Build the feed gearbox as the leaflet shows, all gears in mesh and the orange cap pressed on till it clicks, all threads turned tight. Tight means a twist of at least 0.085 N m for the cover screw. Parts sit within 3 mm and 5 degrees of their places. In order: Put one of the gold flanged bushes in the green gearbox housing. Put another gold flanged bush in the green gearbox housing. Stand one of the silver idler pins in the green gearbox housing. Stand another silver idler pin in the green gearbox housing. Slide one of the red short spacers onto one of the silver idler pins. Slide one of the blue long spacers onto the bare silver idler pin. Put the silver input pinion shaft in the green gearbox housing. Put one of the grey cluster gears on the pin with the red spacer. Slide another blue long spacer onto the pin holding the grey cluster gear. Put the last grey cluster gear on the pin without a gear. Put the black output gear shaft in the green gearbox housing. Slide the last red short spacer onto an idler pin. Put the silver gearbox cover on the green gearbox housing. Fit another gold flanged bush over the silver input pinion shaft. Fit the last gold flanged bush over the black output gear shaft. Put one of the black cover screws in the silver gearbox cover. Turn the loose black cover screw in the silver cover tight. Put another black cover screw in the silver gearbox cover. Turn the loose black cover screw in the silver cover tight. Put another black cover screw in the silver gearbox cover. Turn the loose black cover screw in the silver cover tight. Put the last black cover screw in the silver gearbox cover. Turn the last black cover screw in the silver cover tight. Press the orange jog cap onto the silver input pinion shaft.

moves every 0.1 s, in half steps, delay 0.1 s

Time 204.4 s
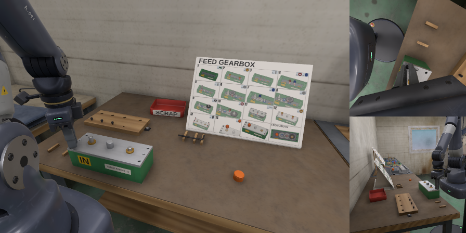C529 R429581353500600500472500596009e437450310

R497500497501610502500
R497500499499608503500
R497500499499608503500
R497500499501610502500
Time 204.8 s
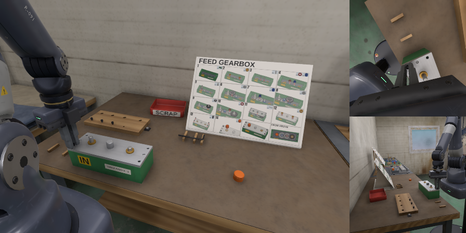C529 R429581353500600500543500590009e437450310

R497500499501602502500
R497500499500562500500
R498498501500522500500
hold
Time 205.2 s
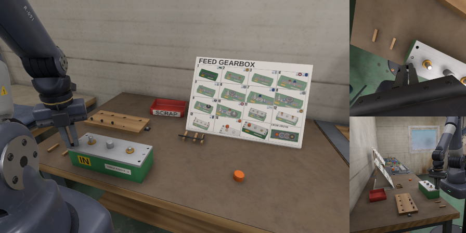C529 R429582353501600500591499542009e437450310

hold
R498498501501498502510
R498498501501498502508
hold
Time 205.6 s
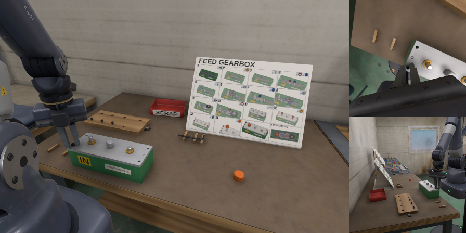C529 R428581353500600500591500542018e437450310

R502500499500500500500
R502500499500476500500
R501500497500432500500
R501500497500400500500
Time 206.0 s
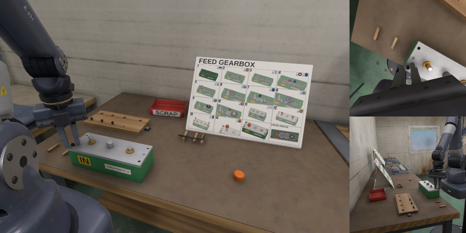C529 R428581353500600500584500554017e437450310

R500500500500390500500
R500500500500390500500
R502500499500392500500
R502500499500392500500
